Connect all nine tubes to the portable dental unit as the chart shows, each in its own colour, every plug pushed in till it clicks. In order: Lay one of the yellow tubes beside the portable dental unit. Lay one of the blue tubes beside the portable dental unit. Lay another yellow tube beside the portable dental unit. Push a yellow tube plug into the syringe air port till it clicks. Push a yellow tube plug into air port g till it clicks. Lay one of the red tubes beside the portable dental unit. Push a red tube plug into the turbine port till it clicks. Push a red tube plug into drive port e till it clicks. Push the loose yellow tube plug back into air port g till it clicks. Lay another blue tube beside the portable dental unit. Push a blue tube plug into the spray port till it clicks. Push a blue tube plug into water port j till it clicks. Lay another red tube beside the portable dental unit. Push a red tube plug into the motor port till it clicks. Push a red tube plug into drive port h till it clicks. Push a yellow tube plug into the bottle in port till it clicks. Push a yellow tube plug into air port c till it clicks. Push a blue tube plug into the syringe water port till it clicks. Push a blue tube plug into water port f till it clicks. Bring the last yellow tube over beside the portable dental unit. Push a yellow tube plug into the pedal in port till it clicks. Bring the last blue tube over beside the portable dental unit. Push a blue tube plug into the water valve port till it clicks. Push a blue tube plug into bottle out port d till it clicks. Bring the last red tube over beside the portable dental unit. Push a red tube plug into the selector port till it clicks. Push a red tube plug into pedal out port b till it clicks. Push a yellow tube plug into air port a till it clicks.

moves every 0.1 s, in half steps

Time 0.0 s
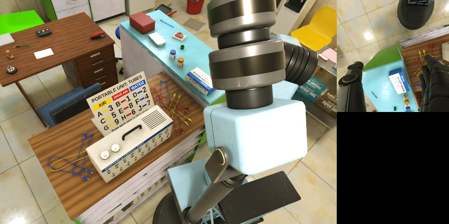C553 R634725480500600500405500468152t500408676i530590678m500590678r470590678e604606380

hold
Ri500503499r500503499
Ri500513494r500513494
Ri500520490r500520490
Ri500528483r500528483
Ri500522485r500522485
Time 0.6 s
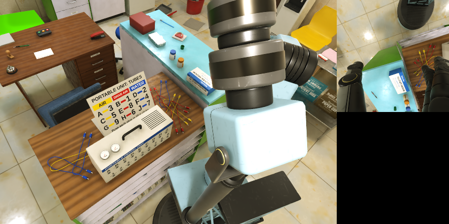C553 R634725480500600501405500468152t500407676i530615665m500590678r470615665e604606380

Ri500512491r500512491
Ri500506495r500506495
hold
hold
R500496500
R500490500e500490500
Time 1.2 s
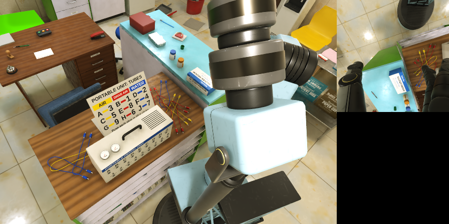C553 R634724480500600501405500468152t500407676i530623658m500590678r470623658e604606380

R500480500e500478500
R500470500e501466501
R500460500e500460500
R500452500e499458499
R499448499e499458496
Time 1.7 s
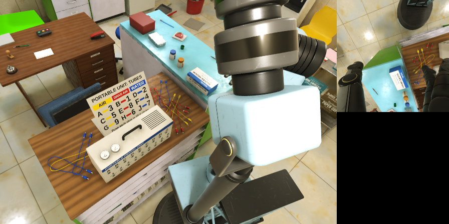C553 R634714480500600501405500468152t500407676i530623658m500590678r470623658e604597380

R500452500e500458497
R500458500e500458500
R500462500e499458501
R500460500e500458500
R500456500e500458500
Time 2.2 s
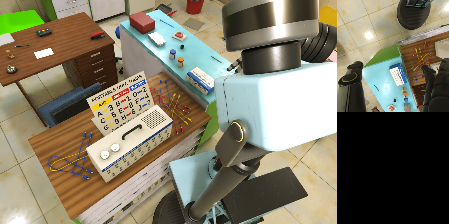C553 R634702480500600501405500468152t500407676i530623658m500590678r470623658e604585380

R500456500e500458500
R500460500e500458500
R500460500e500458500
R500458500e500458500
R500458500e500458500
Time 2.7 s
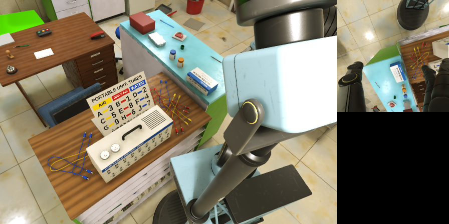C553 R634690480500600501405500468152t500407676i530623658m500590678r470623658e604574380

R500458500e500458500
R500460500e500458500
R500458500e500458500
R500458500e500458500
R500458500e500458500
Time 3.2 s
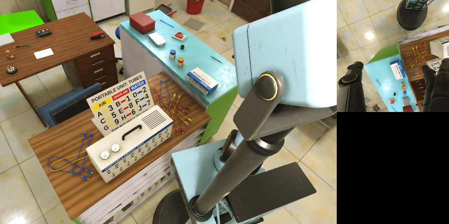C553 R634679480500600501405500468152t500407676i530623658m500590678r470623658e604562380

R499460499e500458500
R500462500e500458500
R500466500e503460503
R500476500e503468503
R500486500e501482501
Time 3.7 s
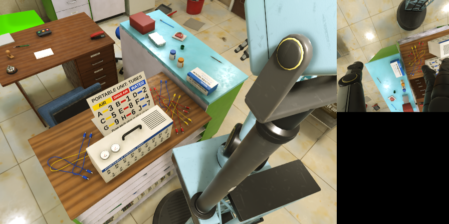C553 R634670480500600500405500468152t500407676i530623658m500590678r470623658e604551380

hold
hold
hold
hold
hold
B499500503
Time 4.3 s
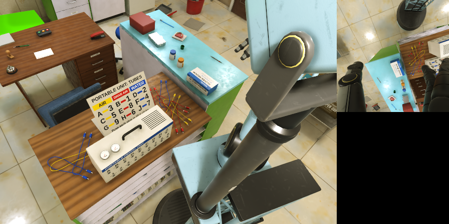C553 R634670480500600500405500468152t500407676i530623658m500590678r470623658e604551380

B495500512
B489500526
R499498496 B483499540
B479499551
R496498499 B475499559
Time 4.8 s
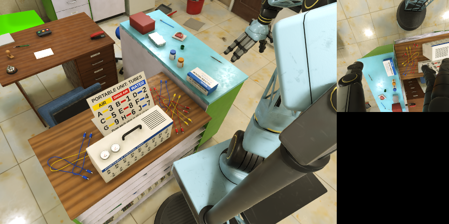C553 R616670476500600500410500456152t500407676i530623658m500590678r470623658e601551375

B473498565
B472498568
B472498565
B474499560
B477499552
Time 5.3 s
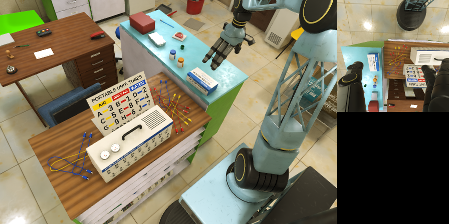C553 R585670465500600500424500435152t500407676i530623658m500590678r470623658e595551363

R501502501 B482499543
B488499530
R500500503 B494500515
R504500504
hold
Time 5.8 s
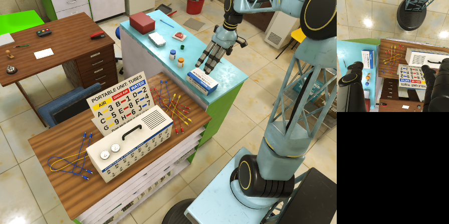C553 R576670460500600500429500430152t500407676i530623658m500590678r470623658e593551358

R500500500
hold
hold
hold
R499502499500502500500
